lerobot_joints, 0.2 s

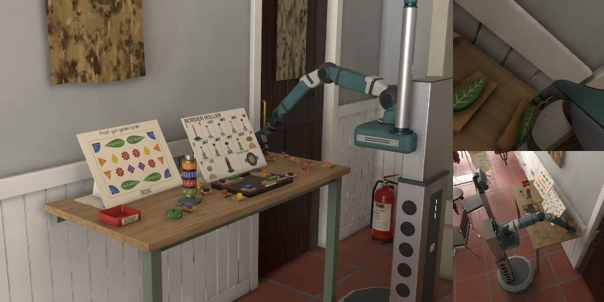R joints 3 69 66 7 5, 783 -24 15, 1 5 -100, 99 -13 1, 58, tips 15 -3 125, 15 96 126, 6 44 67. Torso joints 736. Base. Camera -946 2253 674, 64 -74 -23, -76 -65 0
{"j1.pos": 3.3, "j2.pos": 68.9, "j3.pos": 66.2, "j4.pos": 7.4, "j5.pos": 5.0, "grip.pos": 60, "thumb_x.pos": 15.3, "thumb_y.pos": -2.7, "thumb_z.pos": 124.9, "index_x.pos": 15.1, "index_y.pos": 95.9, "index_z.pos": 125.8, "middle_x.pos": 6.4, "middle_y.pos": 44.1, "middle_z.pos": 66.8, "t1.pos": 735.6, "forward.pos": 0.0, "left.pos": 0.0, "turn_left.pos": 0.0}

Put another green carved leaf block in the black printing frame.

{"j1.pos": 2.4, "j2.pos": 68.9, "j3.pos": 65.9, "j4.pos": 7.2, "j5.pos": -11.1, "grip.pos": 45, "thumb_x.pos": 14.9, "thumb_y.pos": 3.0, "thumb_z.pos": 125.8, "index_x.pos": 15.2, "index_y.pos": 91.2, "index_z.pos": 126.4, "middle_x.pos": 6.3, "middle_y.pos": 44.1, "middle_z.pos": 65.3, "t1.pos": 735.6, "forward.pos": 0.2, "left.pos": 0.0, "turn_left.pos": 0.0}
